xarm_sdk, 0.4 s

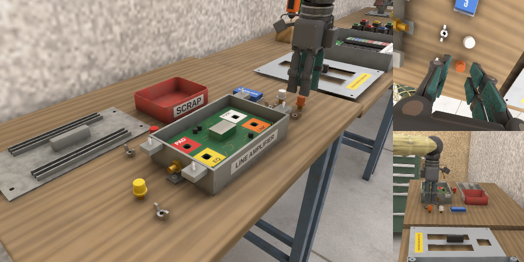R 593 -446 70, 0 0 -100, -18 -98 0, 36. Camera 466 253 352, 44 -73 -52, -86 -51 -1
arm.set_servo_cartesian([592.6, -446.1, 69.6, -179.9, 0.1, -10.2])
arm.set_gripper_position(276)

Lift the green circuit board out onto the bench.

arm.set_servo_cartesian([618.0, -379.8, 101.8, -179.7, 0.0, 14.0])
arm.set_gripper_position(352)
